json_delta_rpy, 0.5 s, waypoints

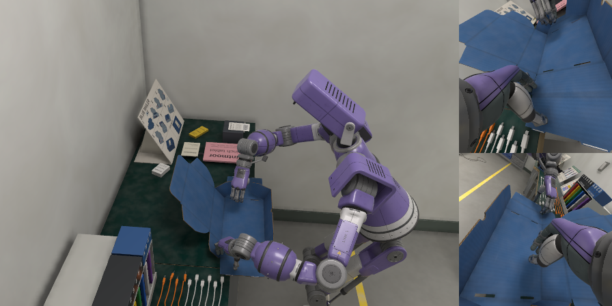R 467 -47 862, 0 0 -100, 24 97 0, 10, tips 15 34 125, 21 60 125, 4 60 125, -12 60 122. L 496 245 810, 3 -5 -100, -54 84 -6, 70, tips 15 -4 125, 21 -89 125, 4 -89 125, -12 -90 122. Base. Camera 479 1323 2065, 3 -82 -58, -100 -6 4

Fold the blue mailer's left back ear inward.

{"right": {"position": {"x": -0.4, "y": 6.2, "z": -73.6}, "thumb": {"thumb_x": 0.1, "thumb_y": -0.7, "thumb_z": -0.1}, "middle": {"middle_x": -0.3, "middle_y": -0.5, "middle_z": -0.4}}, "left": {"position": {"x": 81.2, "y": 12.9, "z": -10.5}, "rotation": {"roll": -0.2, "pitch": -0.5, "yaw": 3.1}, "thumb": {"thumb_x": -0.3, "thumb_y": -0.6, "thumb_z": -0.7}, "index": {"index_x": 0.1, "index_y": 0.0, "index_z": 0.0}, "middle": {"middle_x": 0.0, "middle_y": -0.1, "middle_z": 0.0}, "ring": {"ring_x": 0.1, "ring_y": 0.2, "ring_z": 0.2}}, "base": {"forward": 0.1, "left": -0.2, "turn_left": 0.0}}
